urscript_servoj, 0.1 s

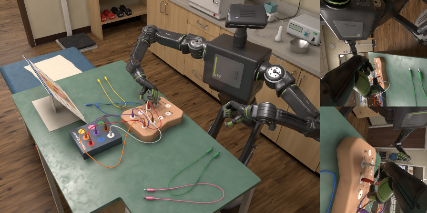R joints 66 88 -78 114 141 -52 -136, 397 -264 986, 62 39 -68, -52 85 1, 12, tips 17 28 107, 17 66 108, 6 43 74, -10 41 65, -22 39 59. L joints 54 64 -38 119 129 -75 -109, 365 146 1088, 44 -59 -68, 80 60 -1, 12, tips 18 -28 106, 18 -66 107, 7 -44 74, -10 -41 66, -21 -39 60. Torso joints 432. Base. Camera 1345 589 1989, -60 -50 -62, -64 77 1
servoj([1.1577, 1.5287, -1.3533, 1.9908, 2.4540, -0.9027, -2.3808]) # right
rq_move(224) # right
set_thumb([0.017, 0.028, 0.107]) # right
set_index([0.017, 0.066, 0.108]) # right
set_middle([0.006, 0.043, 0.074]) # right
set_ring([-0.010, 0.041, 0.065]) # right
set_little([-0.022, 0.039, 0.059]) # right
servoj([0.9417, 1.1216, -0.6593, 2.0798, 2.2516, -1.3011, -1.9018]) # left
rq_move(224) # left
set_thumb([0.018, -0.028, 0.106]) # left
set_index([0.018, -0.066, 0.107]) # left
set_middle([0.007, -0.044, 0.074]) # left
set_ring([-0.010, -0.041, 0.066]) # left
set_little([-0.021, -0.039, 0.060]) # left
set_torso([0.432])
set_base([0.000, 0.000, 0.0000])

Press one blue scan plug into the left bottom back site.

servoj([1.1733, 1.5289, -1.3358, 1.9928, 2.4493, -0.9201, -2.3507]) # right
rq_move(225) # right
set_ring([-0.010, 0.040, 0.066]) # right
set_little([-0.021, 0.039, 0.059]) # right
rq_move(223) # left
set_ring([-0.010, -0.041, 0.065]) # left
